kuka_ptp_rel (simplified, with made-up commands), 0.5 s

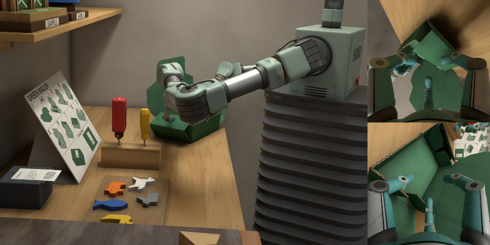R joints 61 48 -74 84 -70 57 150, 552 -135 955, 13 83 -54, 87 17 47, 68, tips 0 -42 144, 36 21 145, -35 21 144. L joints 59 48 -64 106 -109 67 106, 514 109 986, 19 -67 -72, 31 73 -60, 53, tips 0 34 135, 30 -17 136, -30 -17 136. Torso joints 427. Base. Camera -312 1636 1438, 45 -85 -27, -88 -48 5

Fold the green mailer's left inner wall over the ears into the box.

R: PTP_REL {A1 0.00, A2 -0.05, A3 0.00, A4 -0.10, A5 0.01, A6 0.05, A7 -0.06}
R: GRIP(82.4)
R: SET_thumb({thumb_x 0.0, thumb_y 0.9, thumb_z 0.6})
L: PTP_REL {A1 -3.30, A2 3.13, A3 -0.23, A4 4.26, A5 -4.41, A6 -4.59, A7 -0.50}
L: GRIP(64.1)
L: SET_thumb({thumb_x 0.0, thumb_y 6.3, thumb_z 7.0})
L: SET_index({index_x 4.9, index_y -2.3, index_z 5.8})
L: SET_middle({middle_x -4.9, middle_y -2.3, middle_z 5.8})
